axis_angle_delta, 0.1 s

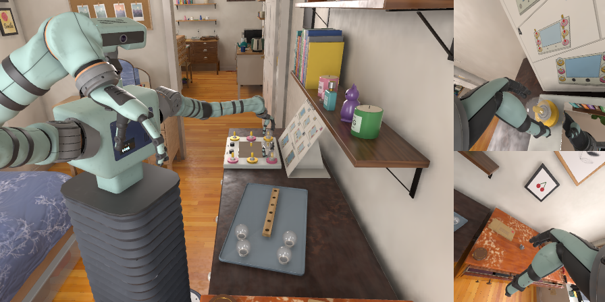R 453 -329 494, 0 0 -100, 100 0 0, 81, tips 13 -10 103, 18 89 104, 3 90 105. L 243 824 78, -1 0 -100, -26 -97 0, 70, tips 13 2 105, 17 -80 106, 3 -82 105. Base. Camera 811 -661 713, -44 78 -43, 88 48 -2

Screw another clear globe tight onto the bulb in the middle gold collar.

right position: 0.0 0.0 0.0; rotation: 0.92 -0.39 -0.06 0.1
left position: 0.5 -1.1 2.7; rotation: -0.12 0.11 -0.99 0.5; gripper: 8.0; thumb: 0.0 0.6 -0.1; index: 0.1 -0.6 0.0; middle: 0.0 -0.4 0.1
base: 0.0 0.0 0.0
